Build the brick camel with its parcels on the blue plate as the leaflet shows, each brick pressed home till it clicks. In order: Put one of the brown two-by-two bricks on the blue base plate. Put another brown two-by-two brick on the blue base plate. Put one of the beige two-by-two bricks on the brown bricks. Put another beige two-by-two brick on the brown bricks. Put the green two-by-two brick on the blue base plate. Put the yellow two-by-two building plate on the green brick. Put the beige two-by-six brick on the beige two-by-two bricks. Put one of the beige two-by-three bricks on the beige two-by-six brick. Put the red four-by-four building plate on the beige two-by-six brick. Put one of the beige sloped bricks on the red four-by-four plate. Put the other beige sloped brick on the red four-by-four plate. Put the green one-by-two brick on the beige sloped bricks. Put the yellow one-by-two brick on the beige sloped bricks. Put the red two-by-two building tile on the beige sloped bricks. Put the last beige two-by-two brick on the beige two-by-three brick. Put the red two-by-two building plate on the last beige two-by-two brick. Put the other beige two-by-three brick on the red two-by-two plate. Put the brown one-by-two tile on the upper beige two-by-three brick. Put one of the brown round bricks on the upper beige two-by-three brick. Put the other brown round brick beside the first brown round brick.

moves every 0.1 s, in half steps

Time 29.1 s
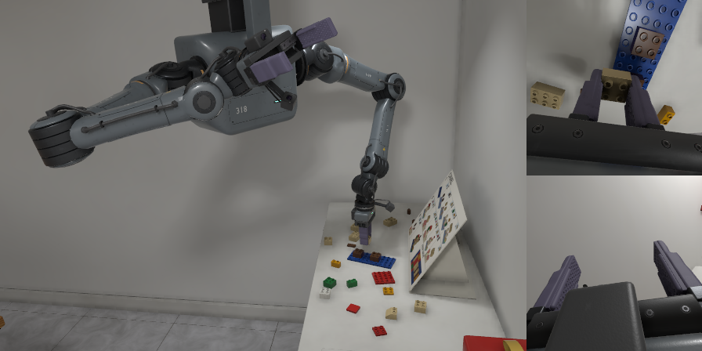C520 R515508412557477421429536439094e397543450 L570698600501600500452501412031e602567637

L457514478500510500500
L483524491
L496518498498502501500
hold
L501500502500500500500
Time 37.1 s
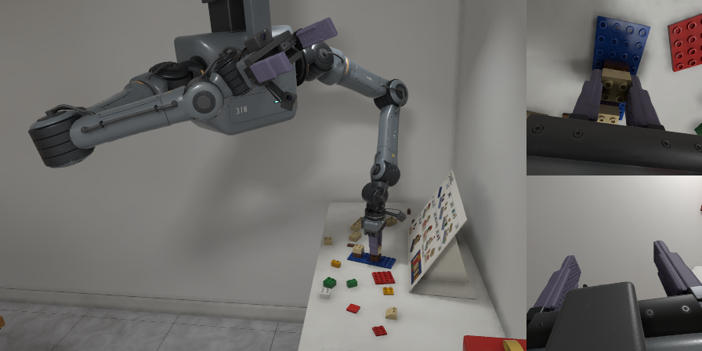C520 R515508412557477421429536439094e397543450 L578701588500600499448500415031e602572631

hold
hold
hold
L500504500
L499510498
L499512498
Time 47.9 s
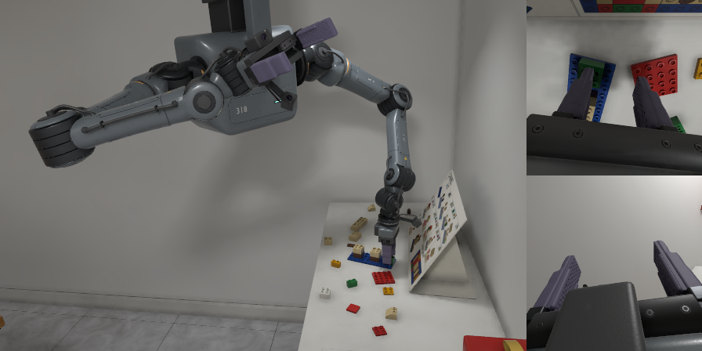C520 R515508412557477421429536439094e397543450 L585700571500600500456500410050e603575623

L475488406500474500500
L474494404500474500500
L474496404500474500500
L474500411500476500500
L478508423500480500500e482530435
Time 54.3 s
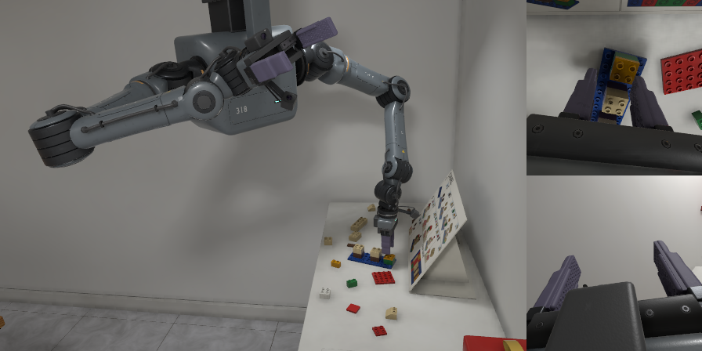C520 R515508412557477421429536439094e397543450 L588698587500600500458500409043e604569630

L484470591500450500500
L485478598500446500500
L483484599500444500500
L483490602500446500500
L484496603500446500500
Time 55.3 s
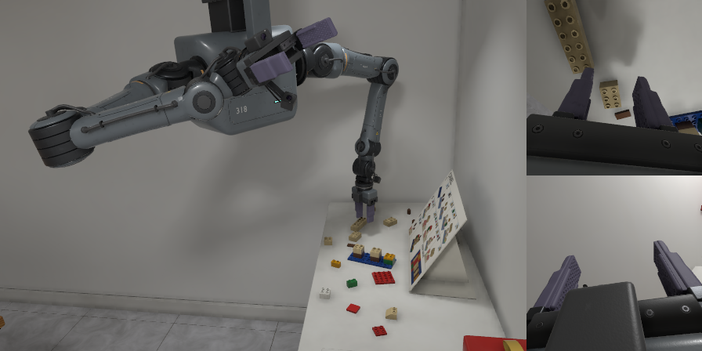C520 R515508412557477421429536439094e397543450 L579696643500600500557500418050e599552650

L486524592500448500500
L487526581502454499500e488530501
L491530550502470499500
L498530520500484500500
L499518506
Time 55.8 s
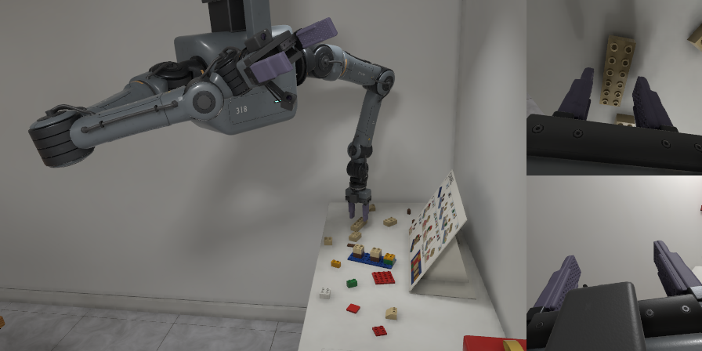C520 R515508412557477421429536439094e397543450 L577703658500600500580500439050e596560651

L500506500
hold
hold
L500514497500498500500
L500530497500498500491
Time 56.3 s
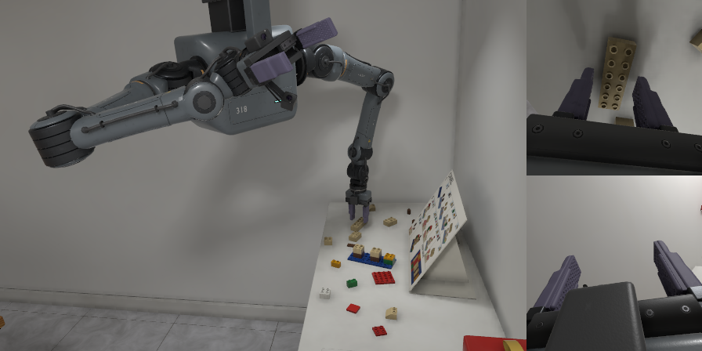C520 R515508412557477421429536439094e397543450 L577705658500600500580500440050e595562650

L499534496
L499528498
L500516500
hold
hold
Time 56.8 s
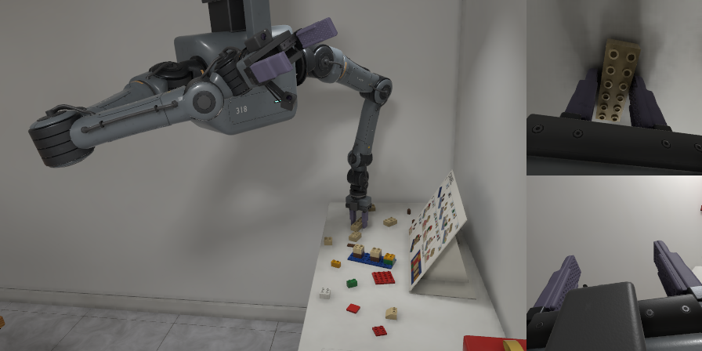C520 R515508412557477421429536439094e397543450 L577711657500600500580500440041e593567649

L500500500500500500460
L500500500
hold
hold
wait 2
L499484498
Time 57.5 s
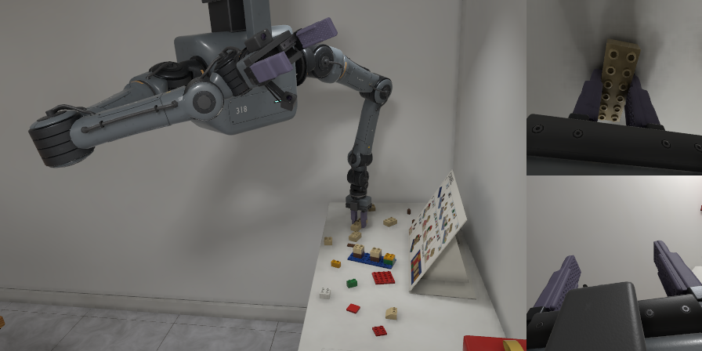C520 R515508412557477421429536439094e397543450 L577710657500600500580500440031e593567649

L499468493500504500500
L501458472500520500500
L498458446500540500500
L495468425500550500500
L493476417500554500500
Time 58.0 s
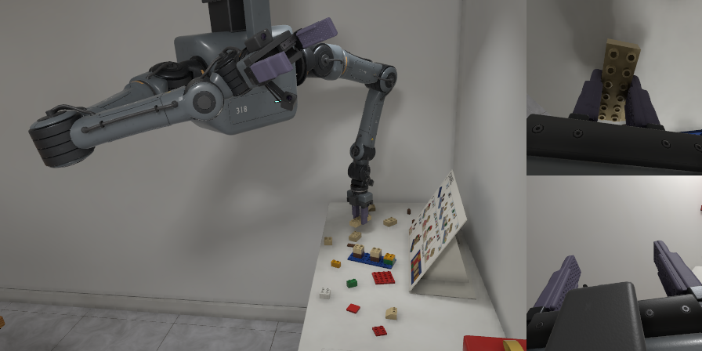C520 R515508412557477421429536439094e397543450 L576700644500600500558500418031e598558649

L492482412500556500500
L494486411500556500500
L491486411500556500500
L492486412500556500500
L494486411500556500500
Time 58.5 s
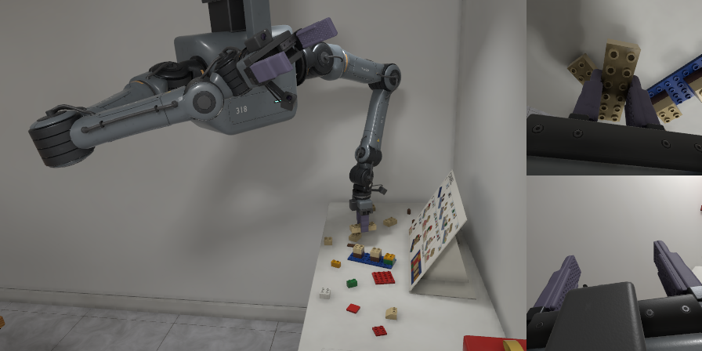C520 R515508412557477421429536439094e397543450 L574696620501600500507500400031e600558646

L494488411498556501500
L491488411498556501500
L492490412500554500500
L493494419502550499500
L494500431500544500500e509528460
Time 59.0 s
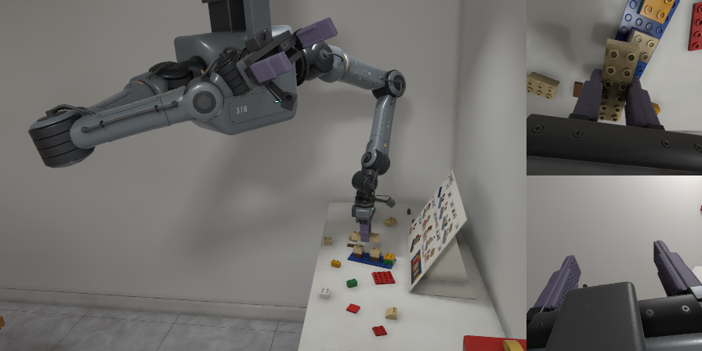C520 R515508412557477421429536439094e397543450 L571693596500600500457500410031e602564638

L497514457500530500500
L501522482500514500500
L499516498
hold
L500500500500500500500
L500500500
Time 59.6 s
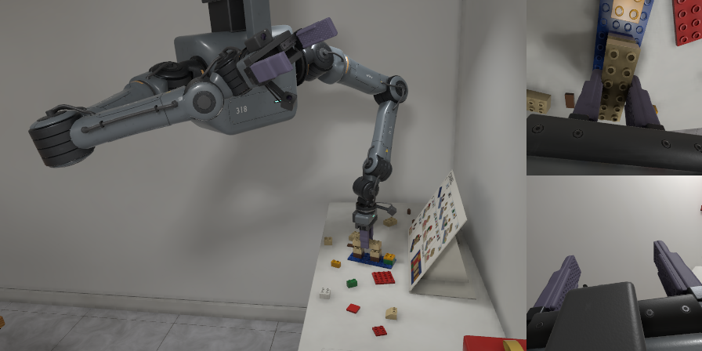C520 R515508412557477421429536439094e397543450 L571696592500600500448500415031e603569633

hold
hold
L501504502
L501510502
L500512500
L499510498
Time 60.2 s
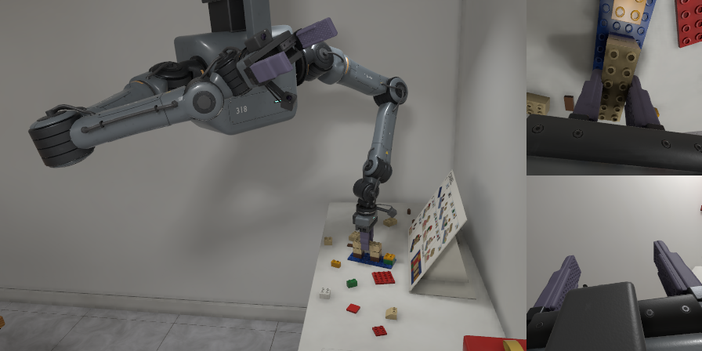C520 R515508412557477421429536439094e397543450 L571699592500600500448500415031e602570633

L500510500
L500512500
L500514500
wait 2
L500516500
L500518500
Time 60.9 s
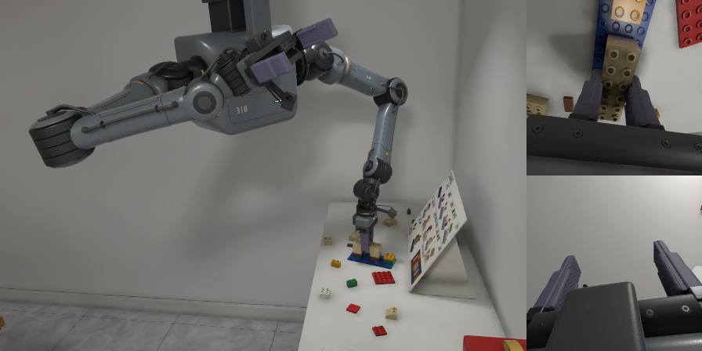C520 R515509412557477421429536439094e397543450 L571699592500600500448500415031e602571632

hold
hold
L500508500500500500510
L500502500500500500512
L500500500
hold
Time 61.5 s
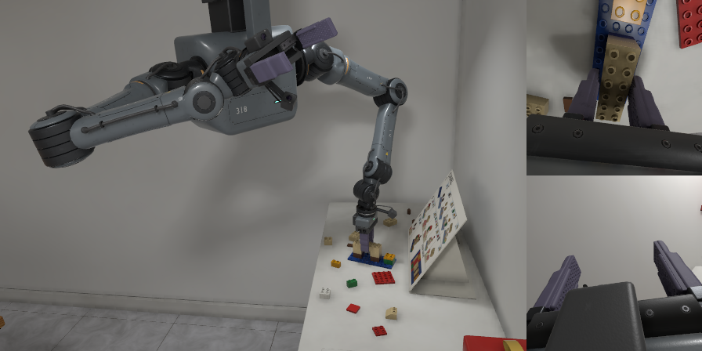C520 R515508412557477421429536439094e397543450 L571699592500600500448500415043e602571632

hold
L500498500
L500484500
L505466506500498500507
L516454528500486500500
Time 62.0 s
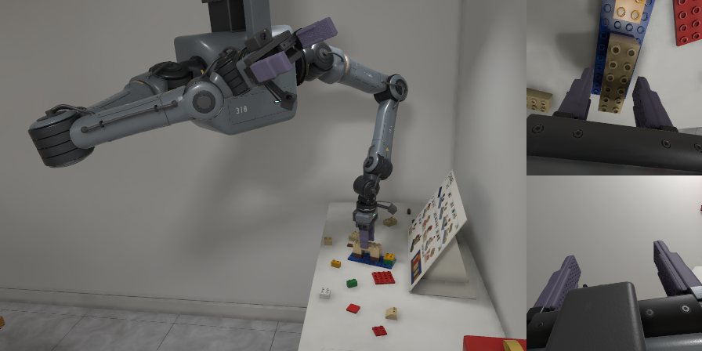C520 R515508412557477421429536439094e397543450 L572694593500600500450500414050e603568634

L529452554500472500500
L541466575500462500500
L548482584500460500500
L549496586500460500500
L549506586500460500500
